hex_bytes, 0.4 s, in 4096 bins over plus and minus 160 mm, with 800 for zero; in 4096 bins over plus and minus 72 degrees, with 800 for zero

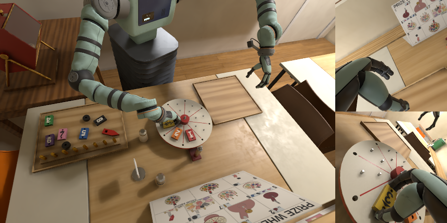R 46 636 357, -1 100 2, 96 0 28, 48, tips 11 8 104, 18 68 105, 3 69 105. L 436 513 530, -26 96 -13, -41 1 91, 58, tips 13 -4 105, 18 -75 105, 4 -75 105. Base. Camera 706, 5 83 55, 100 -7 0

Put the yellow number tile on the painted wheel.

8007FF8058008008008DD7E869885980D8ED836802888828800800800800800800464800800800800800800800800800800800800
